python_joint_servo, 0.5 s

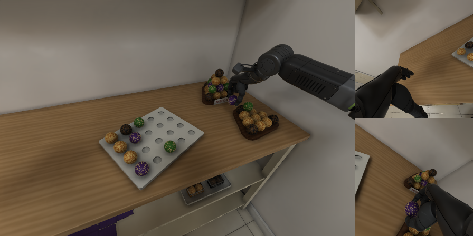R joints 114 62 -99 85 82 -63 26, 598 -394 121, 0 0 -100, 100 -1 0, 25, tips 15 18 124, 15 71 125, 7 44 63, -10 42 56, -22 42 51. L joints 149 68 -92 136 99 -111 91, 318 281 242, 0 0 -100, -88 -48 0, 96, tips 15 12 123, 21 -106 124, 4 -106 125, -13 -107 122, -28 -104 102. Torso joints 215. Base. Head -15 33. Camera 139 -23 452, 74 -21 -63, -25 -97 3
right.servo_j([1.988, 1.089, -1.724, 1.483, 1.433, -1.096, 0.451])
right.gripper.move(0.025)
right.move_thumb(0.015, 0.018, 0.124)
right.move_index(0.015, 0.071, 0.125)
right.move_middle(0.007, 0.044, 0.063)
right.move_ring(-0.010, 0.042, 0.056)
right.move_little(-0.022, 0.042, 0.051)
left.servo_j([2.597, 1.187, -1.606, 2.381, 1.736, -1.934, 1.592])
left.gripper.move(0.096)
left.move_thumb(0.015, 0.012, 0.123)
left.move_index(0.021, -0.106, 0.124)
left.move_middle(0.004, -0.106, 0.125)
left.move_ring(-0.013, -0.107, 0.122)
left.move_little(-0.028, -0.104, 0.102)
torso.move(0.215)
base.move(0.000, 0.000, 0.000)
head.move(-0.255, 0.570)

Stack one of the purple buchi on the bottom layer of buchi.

right.servo_j([2.023, 1.226, -1.755, 1.375, 1.429, -1.110, 0.374])
right.gripper.move(0.010)
right.move_thumb(0.015, 0.026, 0.123)
right.move_index(0.016, 0.062, 0.124)
right.move_ring(-0.011, 0.044, 0.055)
right.move_little(-0.021, 0.041, 0.052)
left.servo_j([2.596, 1.187, -1.607, 2.382, 1.735, -1.934, 1.593])
head.move(-0.257, 0.570)
